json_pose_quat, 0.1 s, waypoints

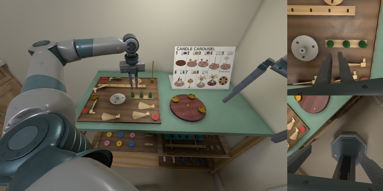R 453 -44 310, -10 25 -96, -20 -95 -22, 128. L 506 456 119, 1 0 -100, 73 -68 1, 17. Base. Head 40 43. Camera 118 55 568, 56 47 -68, 64 -77 0
{"right": {"position": [0.453, -0.044, 0.310], "rotation": [0.119, -0.986, 0.093, 0.063], "gripper": 0.128}, "left": {"position": [0.506, 0.456, 0.119], "rotation": [0.004, 0.917, 0.399, 0.003], "gripper": 0.017}, "base": [0.000, 0.000, 0.000], "head": [0.698, 0.749]}

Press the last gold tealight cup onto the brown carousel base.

{"right": {"position": [0.453, -0.045, 0.310], "rotation": [0.119, -0.987, 0.092, 0.064]}, "left": {"position": [0.465, 0.513, 0.118], "rotation": [-0.001, 0.913, 0.408, 0.000]}, "base": [0.000, 0.000, 0.001], "head": [0.691, 0.748]}
